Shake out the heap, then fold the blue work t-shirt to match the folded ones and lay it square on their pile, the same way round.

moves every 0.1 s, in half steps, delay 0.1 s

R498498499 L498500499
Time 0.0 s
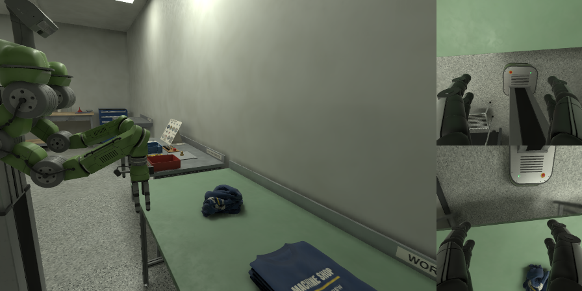C513 R428602454500600500460500592126t518426647i518574647m482574647r482426647e359567435 L382602540500600500540500408126t518574647i518426647m482426647r482574647e310560522

B503499501
B510496502
B521492504
L506500500 B531487506
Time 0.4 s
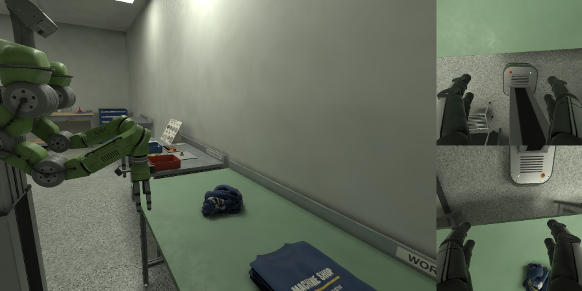C513 R431601455501600500460500592126t518426647i518574647m482574647r482426647e364567435 L384602541501600500540500408126t518574647i518426647m482426647r482574647e314560523

B540484508
B547481509
B552480510
B556478510
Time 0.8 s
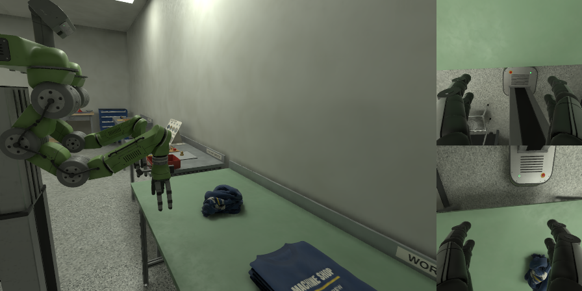C513 R455602459500600500457500590126t518426647i518574647m482574647r482426647e386567437 L405602543500600500543500410126t518574647i518426647m482426647r482574647e334560523

B556478511
B554479511
B551480510
B546482509
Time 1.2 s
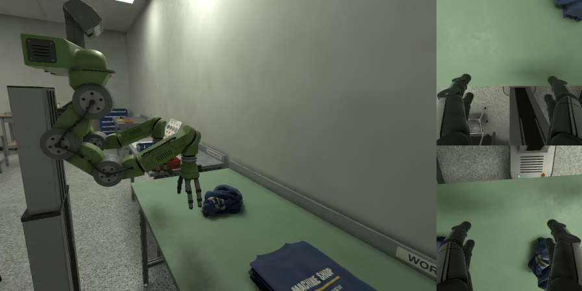C513 R481602465500600500454500589126t518426647i518574647m482574647r482426647e413567440 L429602547500600500545500411126t518574647i518426647m482426647r482574647e358560525

B539485508
B531488506
B521491504
B511496502
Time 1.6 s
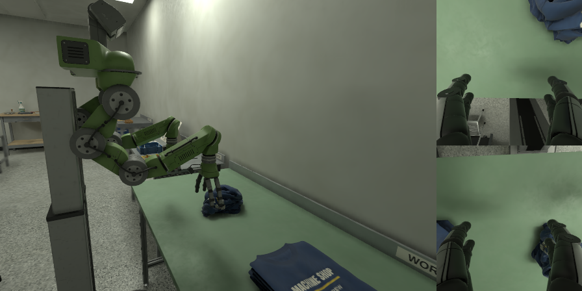C513 R497603468499600500453500588126t518426647i518574647m482574647r482426647e428567443 L443602550500600500547500412126t518574647i518426647m482426647r482574647e371560526

hold
hold
hold
hold
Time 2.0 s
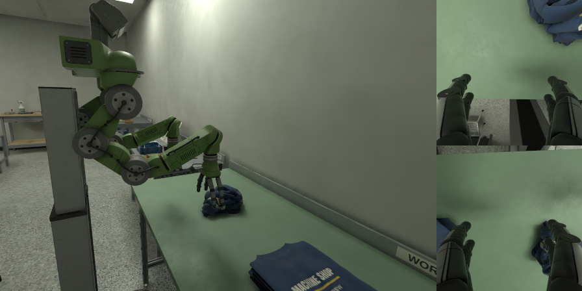C513 R495602469500600500453500588126t518426647i518574647m482574647r482426647e429567443 L442602550500600500547500412126t518574647i518426647m482426647r482574647e372560526

hold
hold
hold
hold
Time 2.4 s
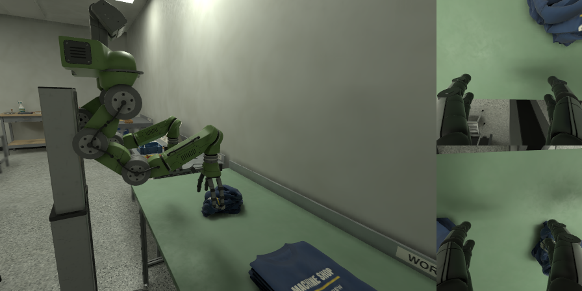C513 R497602469500600500453500588126t518426647i518574647m482574647r482426647e429567443 L443602550500600500547500412126t518574647i518426647m482426647r482574647e373560527

hold
R499494496 L499498497
R518482476501500498500 L514502490
R539466458499500496500 L528504479
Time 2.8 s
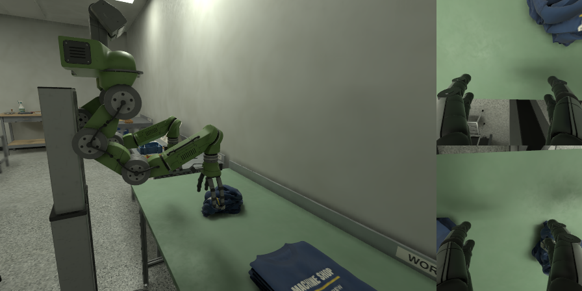C513 R498601467500600500452500588126t518426647i518574647m482574647r482426647e430566443 L444602549500600500547500412126t518574647i518426647m482426647r482574647e374561527

R550458449500500494500 L536502474
R550458447501500492500 L536502474
R547458446498500493500 L536504474
R544456447498500493500 L534502473
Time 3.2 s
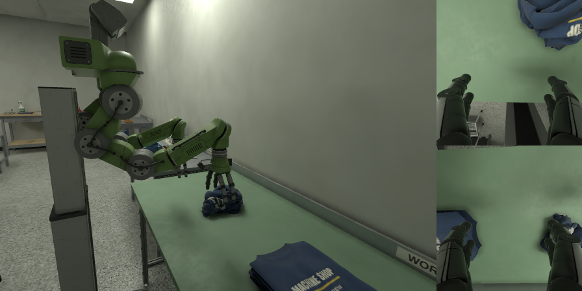C513 R509592456505600500453502588126t518426647i518574647m482574647r482426647e436560443 L452603544499600500547500412126t518574647i518426647m482426647r482574647e380562529

R544456447499500491500 L533502475
R546456447499500491500 L531504474
R546456447500500494500 L533502475
R548456448500500494500 L536502474
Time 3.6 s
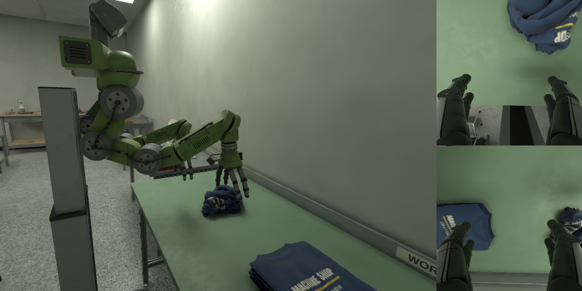C513 R520582444510600500453504588126t518426647i518574647m482574647r482426647e445554441 L460604538500600500547500412126t518574647i518426647m482426647r482574647e386562529

R546458447498500493500 L534502473
R546456447499500491500 L533502475
R546456447499500491500 L533502475
R546454447499500491500 L533502475
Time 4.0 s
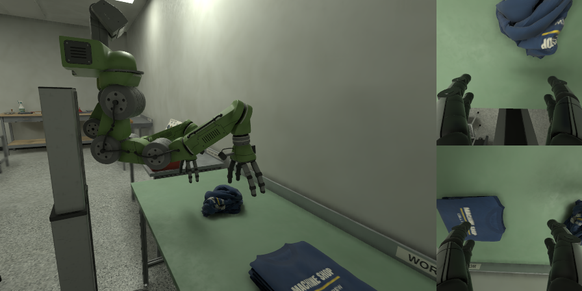C513 R531573433515599500453507588126t518426647i518574647m482574647r482426647e454548438 L468605533499600500547500412126t518574647i518426647m482426647r482574647e394563529

R543456449498500493500 L531502474
R545456449500500494500 L531504476
R546456447501500492500e545468477 L533502477
R546456447499500491500e538464474 L533502475e536506492
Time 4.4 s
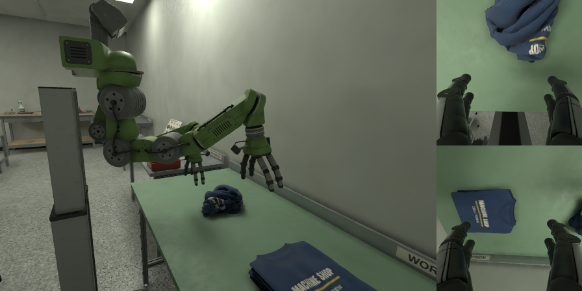C513 R542564421519598500453509588126t518426647i518574647m482574647r482426647e464541433 L475606527499600500547500412126t518574647i518426647m482426647r482574647e401563528

R543456449499500491500 L533502475
R543454451499500491500 L533502477
R545454449499500491500e543462472 L533502477
R542458453498500493500 L530502478
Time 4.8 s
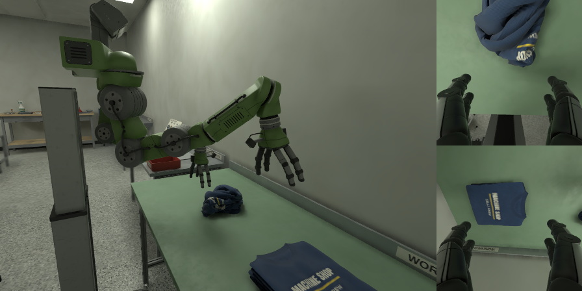C513 R553555410524597500453512588126t518426647i518574647m482574647r482426647e473533427 L483607522499600500547500412126t518574647i518426647m482426647r482574647e409563526

R524474472 L517500486
R505490491
hold
L495498503
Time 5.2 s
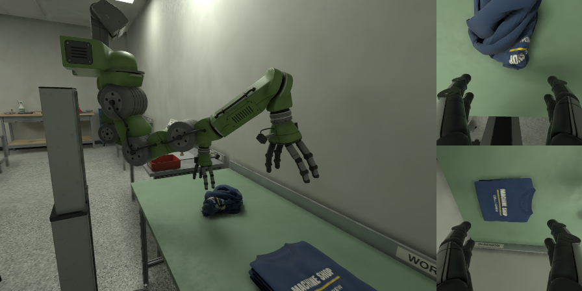C513 R556552406525597499453513588126t518426647i518574647m482574647r482426647e476530425 L486607520500600500547500412126t518574647i518426647m482426647r482574647e411563525

R495498503501500498500
hold
hold
L496498501
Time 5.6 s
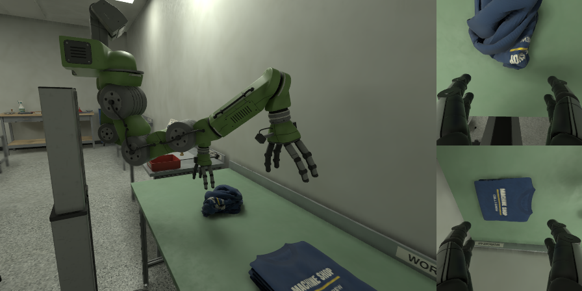C513 R556552406526597500454513588126t518426647i518574647m482574647r482426647e476531425 L486607520500600500547500412126t518574647i518426647m482426647r482574647e411563525

L496498501
hold
hold
L499522497500504500500t500494500i500506500m500506500r500494500
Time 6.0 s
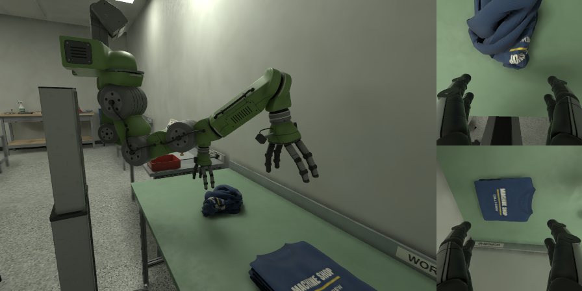C513 R556552406526597500454513588126t518426647i518574647m482574647r482426647e476531425 L486607520500600500547500412126t518574647i518426647m482426647r482574647e411563525

L501544492500508500500t500489500i500511500m500511500r500489500
L503550490501510498500t500489500i500512500m500512500r500488500
L502550492501510498500t500497501i500506502m500506502r500494502
L500552494501510498500t500485503i500524503m500524503r500476503
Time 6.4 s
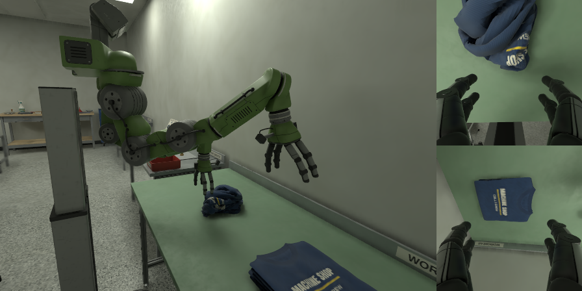C513 R556552406526597500454513588126t518426647i518574647m482574647r482426647e476531425 L487617518500600500541500409109t518563647i518438647m482438647r482562647e411567525

L499552496501510498500t500501499i500501499m500501499r500499499
L501550496500510500500t500502498
L501552498500510500500t500500499i500501499m500501499r500499499
L500552500499508497500t500500499i500496499m500496499r500504499
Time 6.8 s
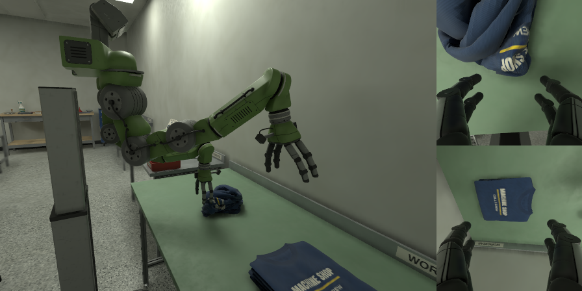C513 R556552406526597500454513588126t518426647i518574647m482574647r482426647e476531425 L488629517499600501534501406101t518560647i518443647m482443647r482557647e411571524

L498550499499504497500
L499550502
L499552502t500501500
L499552504
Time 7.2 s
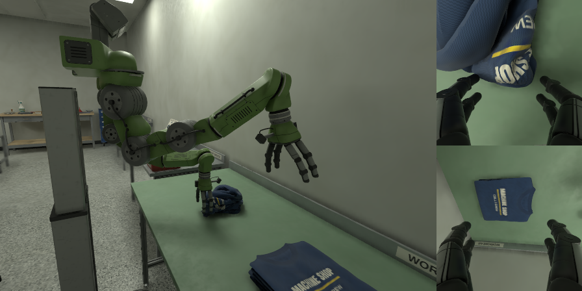C513 R556552406526597500454513588126t518426647i518574647m482574647r482426647e476531425 L488641517500600500532500405104t518561646i518440647m482440647r482560647e411574524

L499546502
L497528501
hold
hold
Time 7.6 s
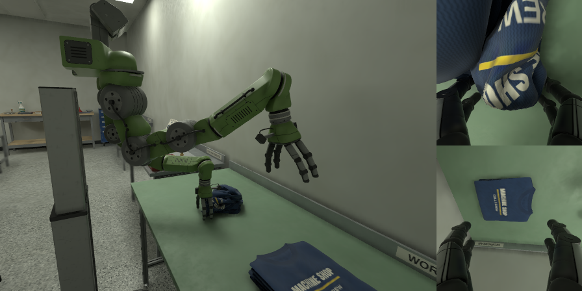C513 R556552406526597500454513588126t518426647i518574647m482574647r482426647e476531425 L488648517500600500532500405105t518561647i518440647m482440647r482560647e412575524

hold
L498498499500502500500
hold
hold
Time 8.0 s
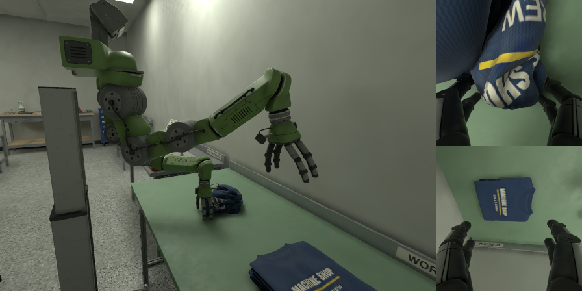C513 R556552406526597500454513588126t518426647i518574647m482574647r482426647e476531425 L488647517500600500532500405105t518561647i518440647m482440647r482560647e412575524

L497504501t500495500i500502500m500502500r500498500
L497508501t500493500i500504500m500504500r500496500
L497506501i500505500m500504500r500496500
Li500505500m500505500r500495500
